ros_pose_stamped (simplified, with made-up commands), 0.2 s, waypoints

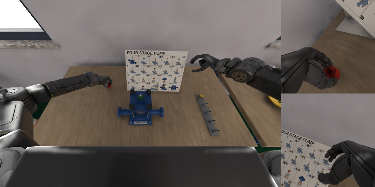R 518 -282 1092, 30 50 -82, 94 0 34, 38, tips 13 14 104, 20 65 105, 5 64 105, -8 34 55, -17 33 50. L 577 250 848, 1 0 -100, -97 26 -1, 26, tips 13 -18 105, 20 -57 105, 5 -57 105, -8 -34 49, -18 -35 44. Base. Head 0 57. Camera 124 -1 1437, 54 0 -84, 0 -100 0
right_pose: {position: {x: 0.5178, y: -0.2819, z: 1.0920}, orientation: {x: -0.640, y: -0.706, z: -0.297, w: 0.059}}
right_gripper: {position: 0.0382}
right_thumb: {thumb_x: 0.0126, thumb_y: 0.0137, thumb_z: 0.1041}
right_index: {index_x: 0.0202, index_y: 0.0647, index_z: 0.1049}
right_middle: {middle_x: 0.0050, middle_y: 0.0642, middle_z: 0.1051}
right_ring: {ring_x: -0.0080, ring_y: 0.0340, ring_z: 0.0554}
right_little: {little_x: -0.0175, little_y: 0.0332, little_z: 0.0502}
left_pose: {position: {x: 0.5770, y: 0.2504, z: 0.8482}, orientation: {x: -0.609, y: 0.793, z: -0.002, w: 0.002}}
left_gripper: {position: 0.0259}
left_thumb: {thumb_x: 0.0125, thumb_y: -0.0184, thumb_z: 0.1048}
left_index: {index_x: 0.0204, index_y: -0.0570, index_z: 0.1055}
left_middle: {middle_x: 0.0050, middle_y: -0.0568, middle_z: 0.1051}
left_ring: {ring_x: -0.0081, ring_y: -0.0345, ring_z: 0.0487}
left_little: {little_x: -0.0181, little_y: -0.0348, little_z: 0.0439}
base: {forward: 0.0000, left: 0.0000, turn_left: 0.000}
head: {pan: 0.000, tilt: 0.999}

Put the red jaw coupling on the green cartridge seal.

right_pose: {position: {x: 0.5176, y: -0.2818, z: 1.0921}, orientation: {x: -0.640, y: -0.706, z: -0.297, w: 0.059}}
right_gripper: {position: 0.0384}
right_thumb: {thumb_x: 0.0127, thumb_y: 0.0135, thumb_z: 0.1041}
right_index: {index_x: 0.0201, index_y: 0.0649, index_z: 0.1049}
right_middle: {middle_x: 0.0049, middle_y: 0.0642, middle_z: 0.1050}
right_ring: {ring_x: -0.0080, ring_y: 0.0348, ring_z: 0.0551}
right_little: {little_x: -0.0173, little_y: 0.0332, little_z: 0.0503}
left_pose: {position: {x: 0.5690, y: 0.2551, z: 0.9006}, orientation: {x: -0.599, y: 0.801, z: -0.001, w: 0.002}}
left_gripper: {position: 0.0108}
left_thumb: {thumb_x: 0.0135, thumb_y: -0.0284, thumb_z: 0.1028}
left_index: {index_x: 0.0196, index_y: -0.0514, index_z: 0.1042}
left_middle: {middle_x: 0.0047, middle_y: -0.0545, middle_z: 0.1046}
left_little: {little_x: -0.0181, little_y: -0.0348, little_z: 0.0429}
base: {forward: 0.0000, left: 0.0001, turn_left: 0.000}
